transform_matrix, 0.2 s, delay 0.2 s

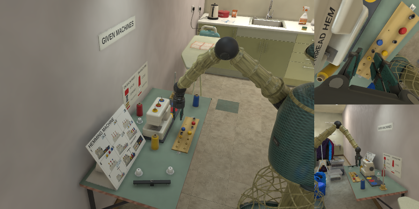R 650 -476 905, 1 0 -100, -99 12 -1, 33. Base. Camera 921 980 1933, -7 -84 -54, -100 7 2
matrix: -0.125 -0.992 0.008 0.650 -0.992 0.125 0.000 -0.476 -0.001 -0.008 -1.000 0.905; gripper: 0.033
base: 0.000 0.000 0.000

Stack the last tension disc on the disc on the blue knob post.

matrix: 0.142 -0.990 0.006 0.632 -0.990 -0.142 0.000 -0.432 0.001 -0.006 -1.000 0.819
